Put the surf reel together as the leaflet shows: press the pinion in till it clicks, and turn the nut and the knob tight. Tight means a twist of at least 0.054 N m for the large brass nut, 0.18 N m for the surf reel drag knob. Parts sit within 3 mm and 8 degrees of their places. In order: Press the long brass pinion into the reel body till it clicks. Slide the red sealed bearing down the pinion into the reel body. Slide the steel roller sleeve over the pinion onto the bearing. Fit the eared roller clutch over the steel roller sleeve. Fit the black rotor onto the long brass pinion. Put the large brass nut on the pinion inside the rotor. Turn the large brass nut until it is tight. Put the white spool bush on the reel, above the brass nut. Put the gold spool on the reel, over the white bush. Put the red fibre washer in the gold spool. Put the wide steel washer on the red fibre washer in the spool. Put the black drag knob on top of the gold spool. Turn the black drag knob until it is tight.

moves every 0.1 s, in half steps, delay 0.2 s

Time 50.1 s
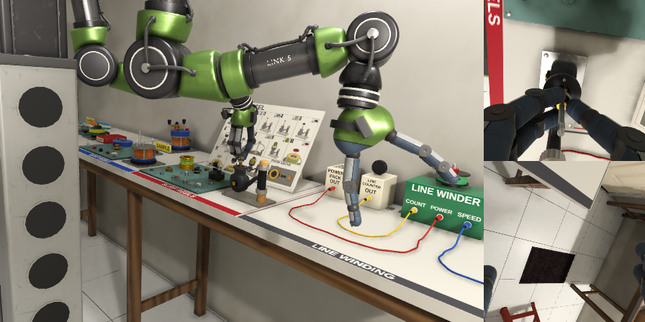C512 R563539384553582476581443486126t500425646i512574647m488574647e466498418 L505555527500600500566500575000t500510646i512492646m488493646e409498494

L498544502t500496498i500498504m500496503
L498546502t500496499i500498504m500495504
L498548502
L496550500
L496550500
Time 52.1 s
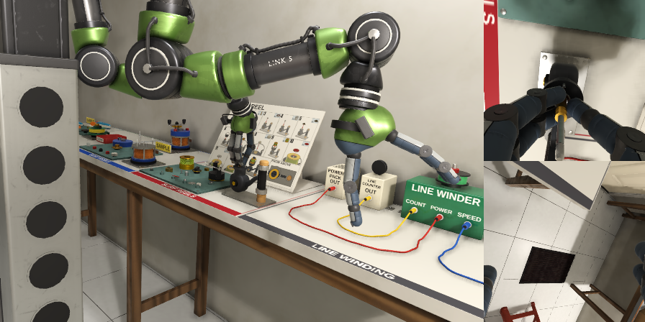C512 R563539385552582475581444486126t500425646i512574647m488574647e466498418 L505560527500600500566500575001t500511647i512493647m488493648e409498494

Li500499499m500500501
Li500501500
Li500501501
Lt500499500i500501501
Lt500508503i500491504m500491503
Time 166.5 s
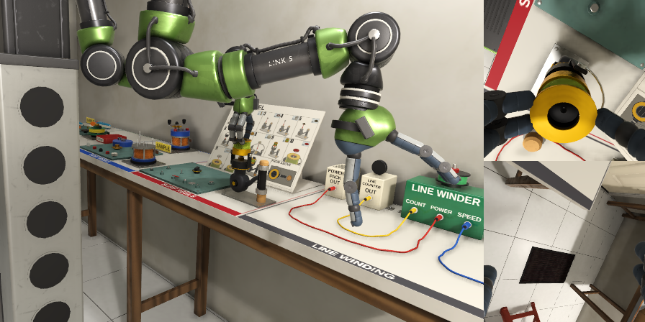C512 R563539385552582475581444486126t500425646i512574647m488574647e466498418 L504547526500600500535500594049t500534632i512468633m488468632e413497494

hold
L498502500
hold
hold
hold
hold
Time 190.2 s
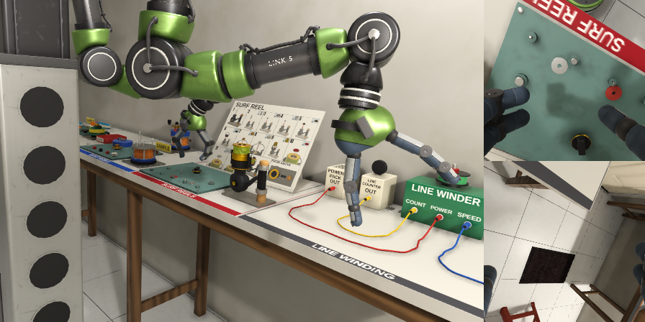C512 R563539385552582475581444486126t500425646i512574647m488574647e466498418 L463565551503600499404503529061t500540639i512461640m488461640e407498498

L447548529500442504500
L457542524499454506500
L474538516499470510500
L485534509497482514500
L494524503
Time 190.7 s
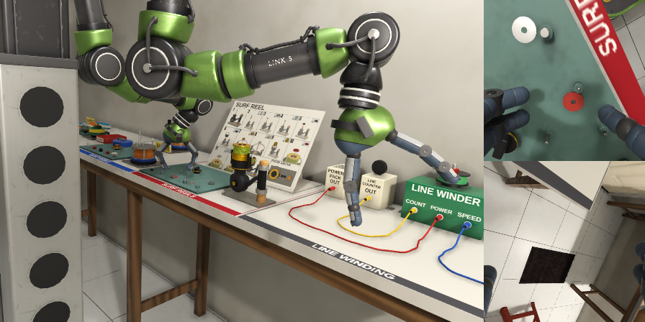C512 R563539385552582475581444486126t500425646i512574647m488574647e466498418 L451576558504600500402504483061t500540639i512461640m488461640e408498503

hold
L498502498
hold
hold
hold
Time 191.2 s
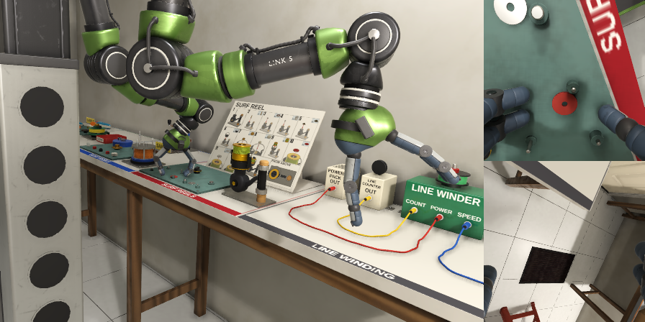C512 R563539385552582475581444486126t500425646i512574647m488574647e466498418 L448582560497600499404497472061t500540639i512461640m488461640e411496507

L500502500t500496494i500504494m500504494
L500506500t500489491i500512491m500512491
L500510500t500489492i500512492m500512492
L500512500t500498499i500501499m500501499
L498510500t500488493i500508496m500508496
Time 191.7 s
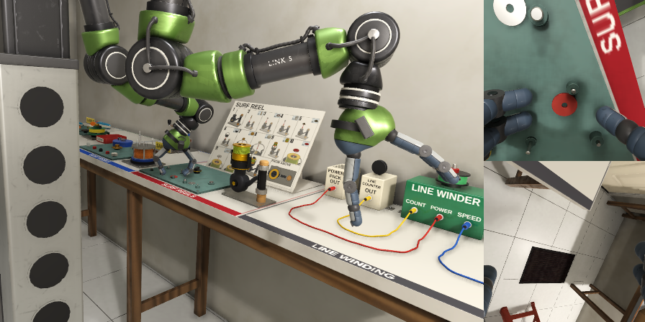C512 R563539385552582475581444486126t500425646i512574647m488574647e466498418 L449582560497600499404497472055t500537636i512464637m488464637e411496507

L498510500t500493496i500505497m500506497
L498510500t500486493i500512495m500512495
L500508500t500504502i500499501m500499501
L500504500
hold
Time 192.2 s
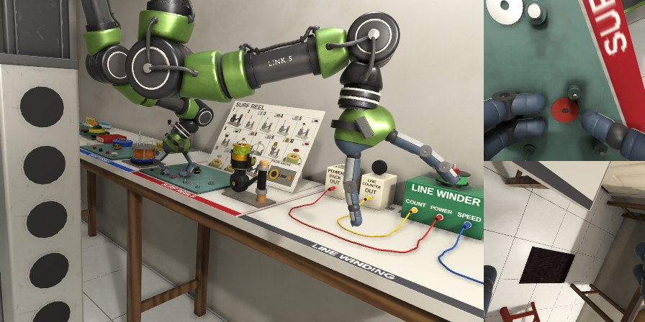C512 R563539385552582475581444486126t500425646i512574647m488574647e466498418 L449585560497600499404497472025t500521626i512478629m488478629e412496508

Lm500497501
Li500498501
Lt500501501m500498501
Lt500497501i500503501m500503501
Lt500496500i500505500m500504500
Lt500495500m500505500
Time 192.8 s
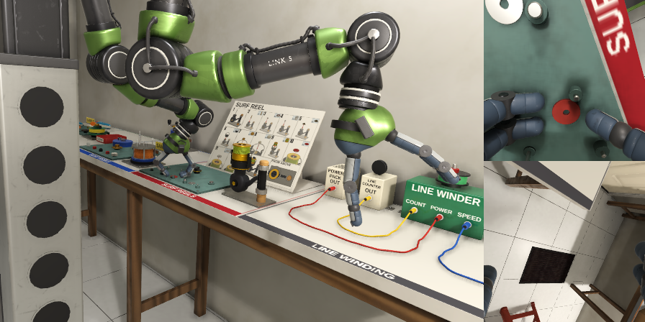C512 R563539385552582475581444486126t500425646i512574647m488574647e466498418 L449585560497600499404497472034t500526629i512475630m488476630e412496508

Lt500495500i500505500m500505500
L498502500t500495500i500505500m500505500
Lt500495500i500505500m500505500
Lt500495500i500505500m500505500
Lt500496500i500505500m500505500
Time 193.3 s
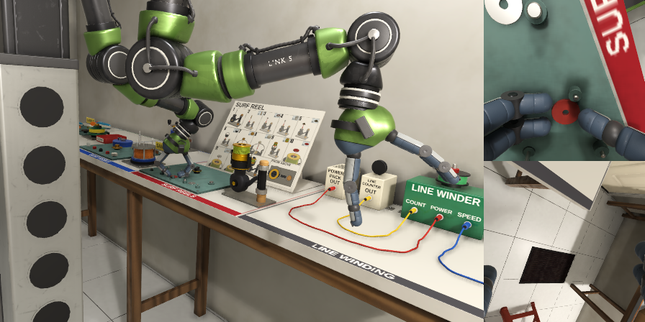C512 R563539385552582475581444486126t500425646i512574647m488574647e466498418 L449585560497600499404497472020t500519629i512483630m488482630e413496508

Lt500496500i500505500m500505500
Lt500496501i500499500m500499500
Lt500499500i500501499m500501499
Lt500497498i500503498m500503498
L500502500500500500500t500498498
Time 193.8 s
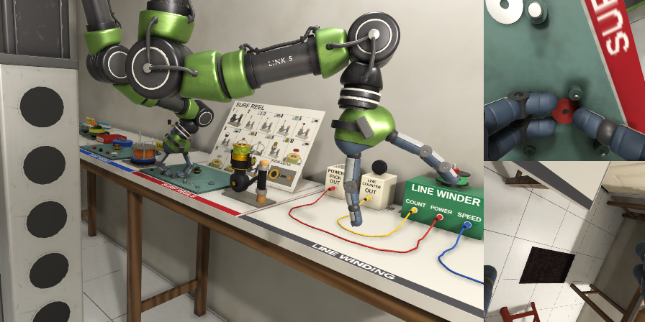C512 R563539385552582475581444486126t500425646i512574647m488574647e466498418 L449585560497600499404497472012t500516629i512486631m488486631e413496508

L498498500i500505498m500504498
L498494498
L498488498
L498482498
L498480500
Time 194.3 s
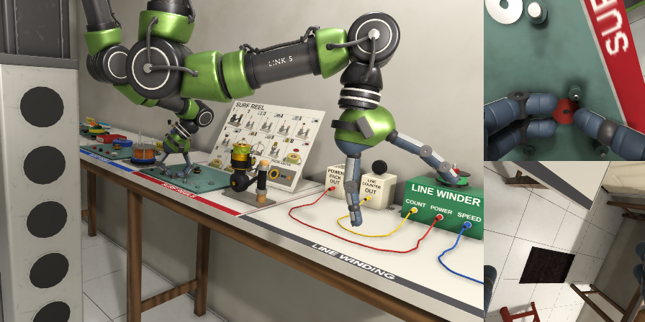C512 R563539385552582475581444486126t500425646i512574647m488574647e466498418 L449585560496600499404496472012t500516629i512486631m488486630e412496508

L498484500
hold
hold
L498498498
hold
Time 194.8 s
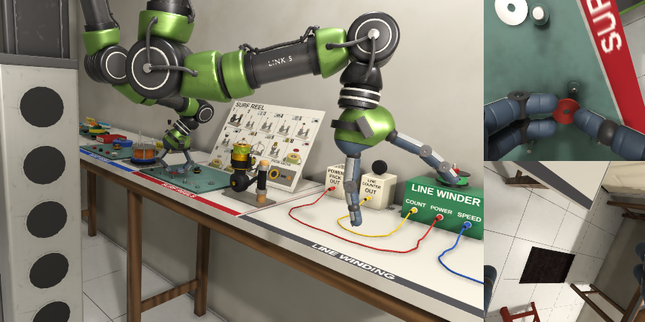C512 R563539385552582475581444486126t500425646i512574647m488574647e466498418 L449582560497600499404496472012t500516629i512486631m488487630e412496507

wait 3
L509488493503508494500
L522476484503518486500
L541458472504532480500
L556446463504542478500
L571432455502552480500t500496498i500503499m500502500
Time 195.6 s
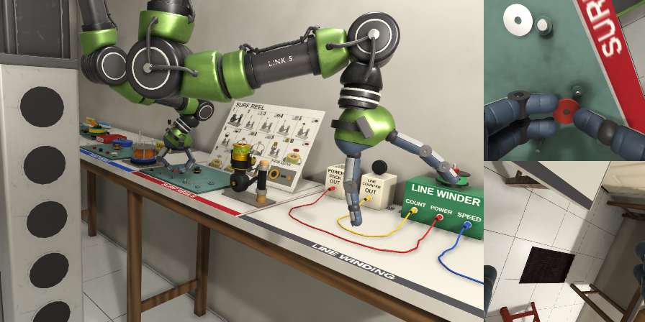C512 R563539385552582475581444486126t500425646i512574647m488574647e466498418 L450580559499600500403499476012t500516629i512486631m488487630e410497505

L581424450500558482500
L587418448498562482500
L590416446496564482500
L588416446494564481500
L588416444494564483500
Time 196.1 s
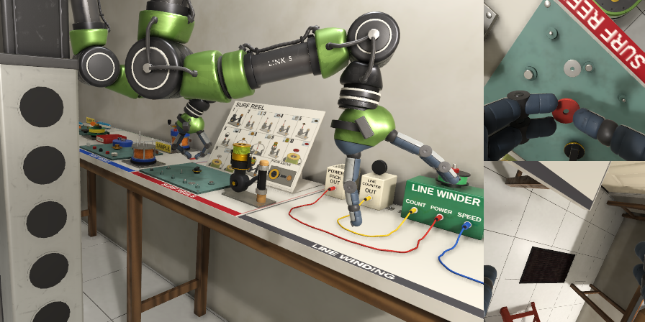C512 R563539385552582475581444486126t500425646i512574647m488574647e466498418 L468564548515599497403515519012t500516629i512486631m488486631e406498498

L590416446491564485500
L590416446491564487500
L585420450491562491500
L579428451495558493500
L568444458502548502500
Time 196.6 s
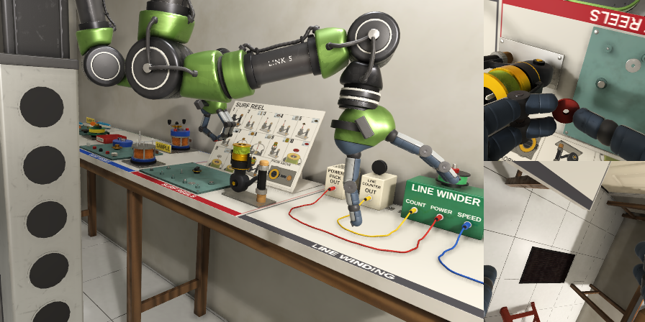C512 R563539385552582475581444486126t500425646i512574647m488574647e466498418 L488546536521596483425528560012t500516629i512486631m488486631e411498498

L556462463513540509500
L545484470524532518500
L537502473534526521500
L526524480536518522500
L517540486533512517500
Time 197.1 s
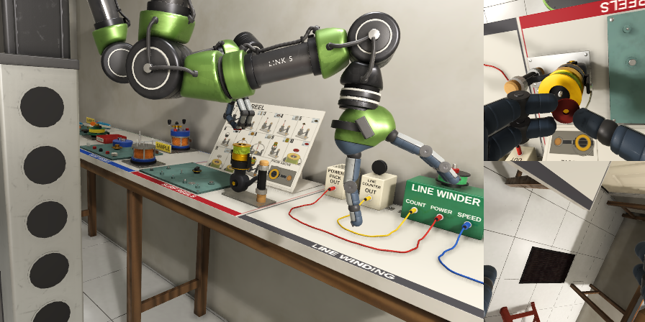C512 R563539385552582475581444486126t500425646i512574647m488574647e466498418 L502537528509598484448518583012t500516629i512486631m488486631e423495499

L507546493525506512500
L502542496519502508500
L498528500512500505500
hold
hold
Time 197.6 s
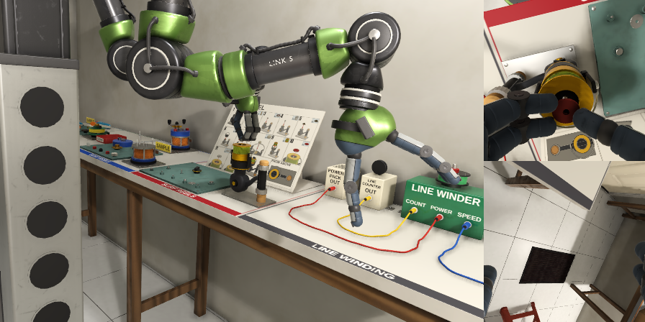C512 R563539385552582475581444486126t500425646i512574647m488574647e466498418 L505545526497600505453494588012t500516629i512486631m488486631e429493496

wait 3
L496498500
hold
hold
L496502500498500496500
L496504500499500492500
L494508499499500490500
L496508500499500492500
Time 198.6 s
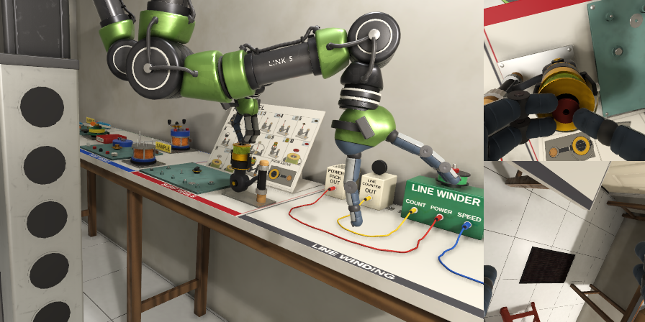C512 R563539385552582475581444486126t500425646i512574647m488574647e466498418 L505546526497600506453494588012t500516629i512486631m488486631e429493496

L496506500499500494500
hold
hold
Lm500503498
hold
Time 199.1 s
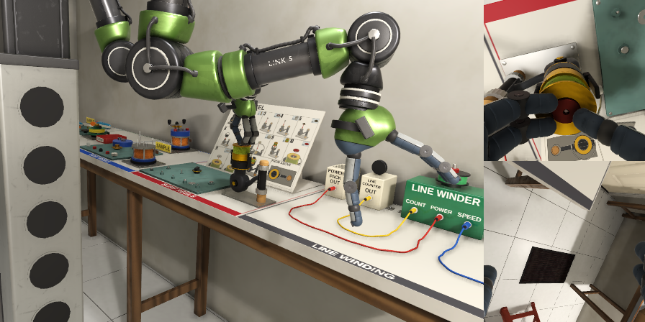C512 R563539385552582475581444486126t500425646i512574647m488574647e466498418 L504547526502600505453497588012t500516629i512486631m488486631e426494495

Lt500497499i500502499m500502499
Lt500499500i500501500m500501500
Lt500501500i500499500m500499500
Lt500502500i500497500m500497500
Lt500504500i500496500m500496500
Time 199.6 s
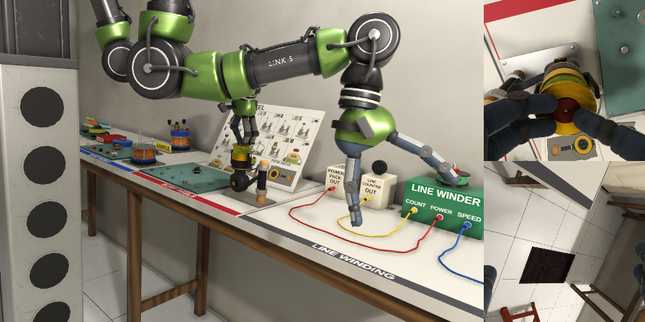C512 R563539385552582475581444486126t500425646i512574647m488574647e466498418 L504547526502600505453497588012t500516629i512486631m488487631e426494495

L498500500t500505500i500495500m500495500
Lt500506500i500493500m500494500
Lt500506500i500494500
Lt500505501i500495501
Lm500499500
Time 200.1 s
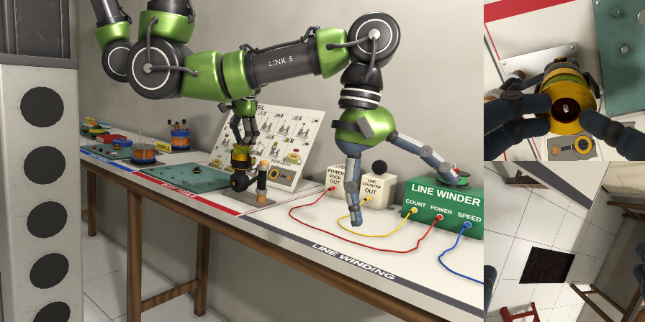C512 R563539385552582475581444486126t500425646i512574647m488574647e466498418 L504547526502600505453497588022t500521629i512481630m488481631e426494495

Lt500500501i500499501
Lt500496498i500503499m500503498
Lt500491496i500507498m500507497
Lt500487493i500510496m500509496
L498496500t500501502i500499501m500497501
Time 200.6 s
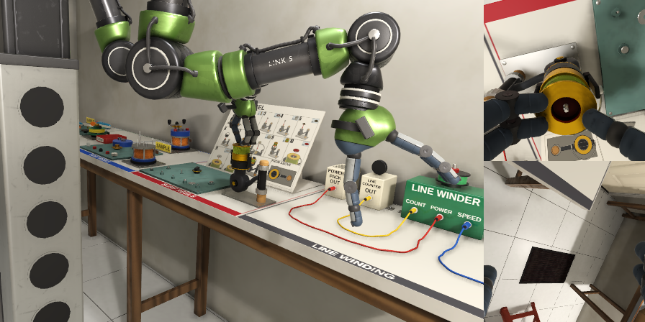C512 R563539385552582475581444486126t500425646i512574647m488574647e466498418 L504547526502600505453497588025t500522628i512479630m488480630e426494495

L498488500
L496478500
L496468500i500497501
L496464502
L498472502t500501500
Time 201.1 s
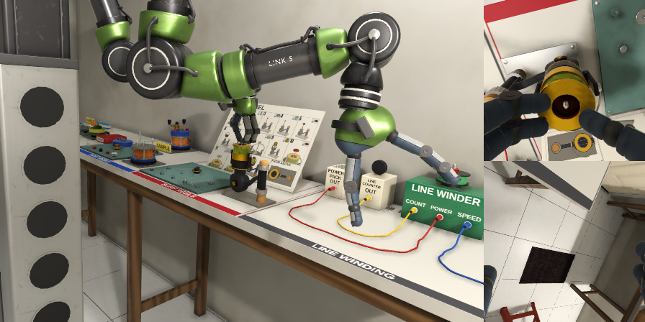C512 R563539385552582475581444486126t500425646i512574647m488574647e466498418 L504545526502600505453497588024t500521629i512480630m488479630e426494495

L498484500
hold
hold
hold
L496482502494500497500t500504500i500496500m500496500
L496466502487500493500i500495500
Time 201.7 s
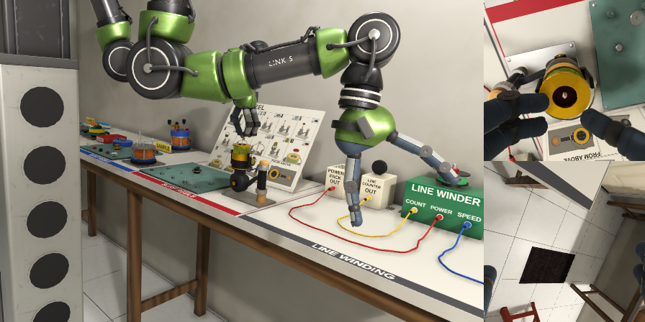C512 R563539385552582475581444486126t500425646i512574647m488574647e466498418 L504541526502600505453497588026t500522630i512479631m488479630e426494496

L496450504477500488500i500496500
L494446503468498481500
L491450507454496473500t500501500
L487458509445492469500
L483468510443482464500
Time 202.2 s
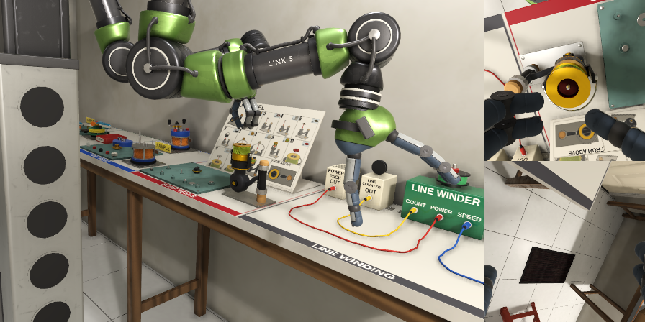C512 R563539385552582475581444486126t500425646i512574647m488574647e466498418 L504534526508599493453510588034t500526630i512475631m488475630e425494497

L477478512447470465500
L467496513462454472500
L460512514478440482500
L454532514491430493500
L454544514500426502500
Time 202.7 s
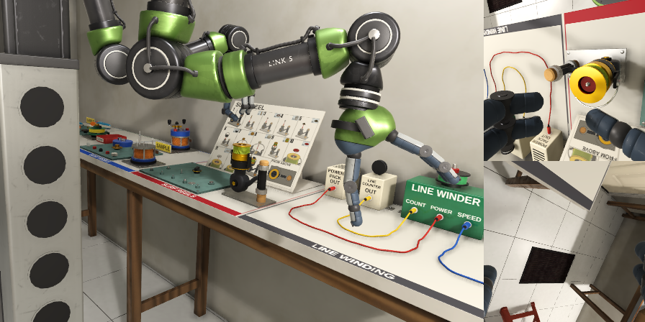C512 R563539385552582475581444486126t500425646i512574647m488574647e466498418 L501528528536585461448553567035t500527630i512474631m488475630e416496501

L454554516501424506500
L456556516503422508500
L456558516501422508500
L456556516501422510500
L456556514499422510500
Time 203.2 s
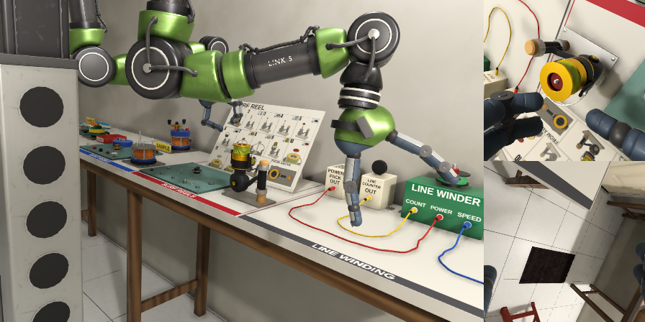C512 R563539385552582475581444486126t500425646i512574647m488574647e466498418 L493537532552584484421554529035t500527630i512474631m488475630e403499495

L456556516499422512500
L456556516497422512500
L458556516495424514500
L458556516493424511500
L458556518493422511500
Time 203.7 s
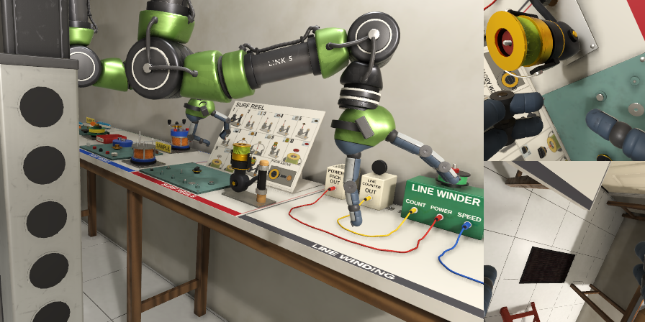C512 R563539385552582475581444486126t500425646i512574647m488574647e466498418 L484550536546588514415547479035t500527630i512474631m488475630e397499492

L458556518489422511500
L460554518485424513500
L462550518478428516500
L464548519470432519500
L468546519464436517500
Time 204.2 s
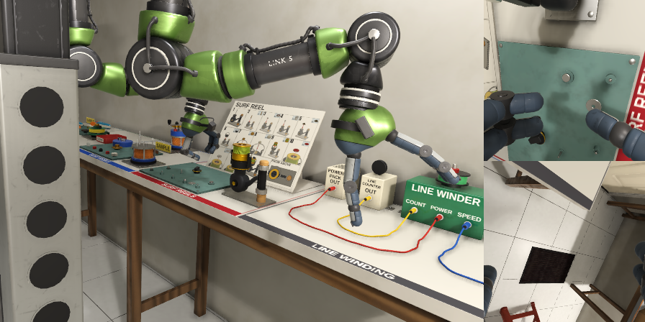C512 R563539385552582475581444486126t500425646i512574647m488574647e466498418 L474562540524593528438537431035t500527630i512474631m488475630e398499492

L468546517462442514500
L474552516465452511500
L479556512469462509500
L485554507475476506500
L492544503482488502500
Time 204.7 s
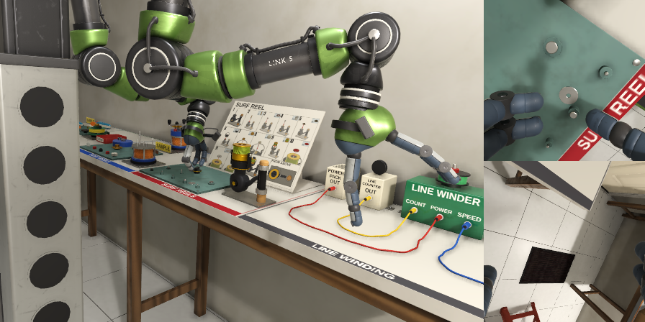C512 R563539385552582475581444486126t500425646i512574647m488574647e466498418 L467573544503599510474510404035t500527630i512474631m488475630e406498500

L496526502
L498510500494500499500
hold
hold
hold
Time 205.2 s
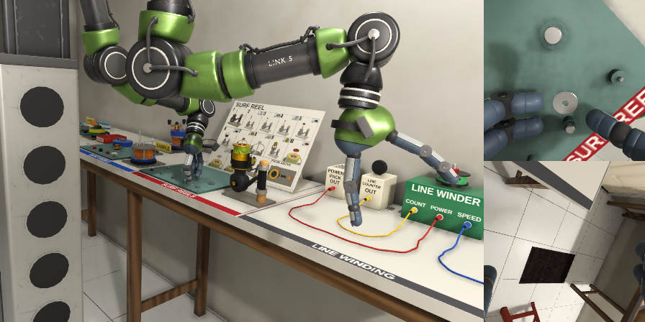C512 R563539385552582475581444486126t500425646i512574647m488574647e466498418 L465582545500600497485497401035t500527630i512474631m488475630e411497506

L498508500502500500500
L500518500
L500522498
L500518498
L498510500
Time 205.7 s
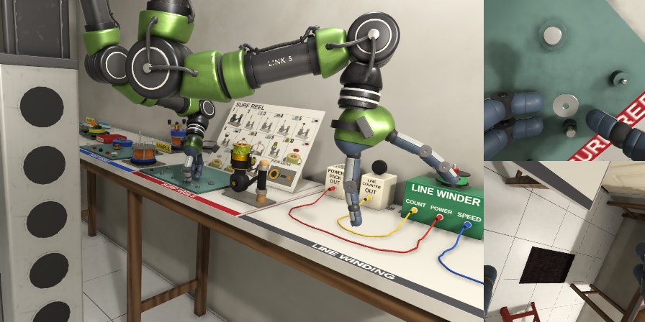C512 R563539385552582475581444486126t500425646i512574647m488574647e466498418 L466584545499600497485497401035t500527630i512474631m488475630e412496507

L498504500
hold
hold
Lt500496500i500504500m500504500
Lt500495500
Li500505500m500504500
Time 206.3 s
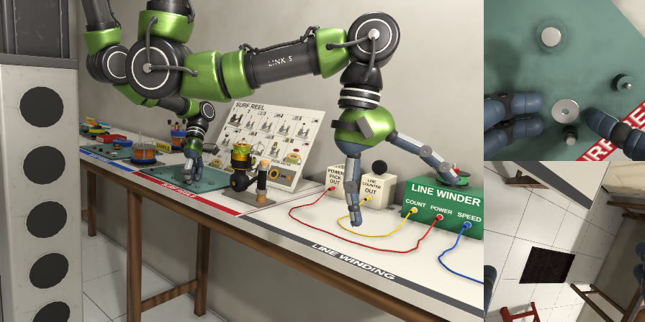C512 R563539385552582475581444486126t500425646i512574647m488574647e466498418 L466585545499600497484497401034t500527629i512475630m488475630e413496508

Lt500496500i500504500m500504500
Lt500496501i500504501m500504501
Lt500496501i500504501m500504501
Lt500496501i500505501m500505501
Lt500495500i500505500m500505500
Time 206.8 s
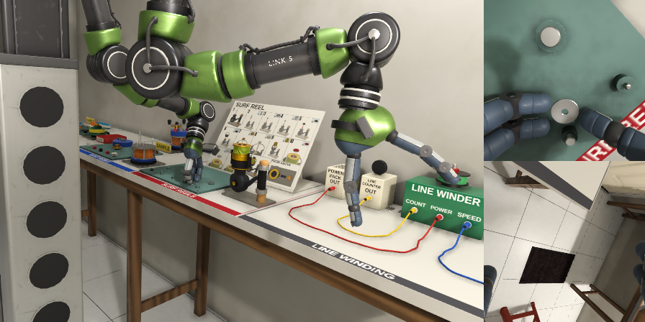C512 R563539385552582475581444486126t500425646i512574647m488574647e466498418 L466585545499600497484497401023t500521629i512481630m488481630e413496508

Lt500495500i500505500m500505500
Lt500495500i500505500m500505500
Lt500501501i500502500m500501500
Lt500499499i500501499m500501499
Lt500497498i500502498m500502498
L498500498
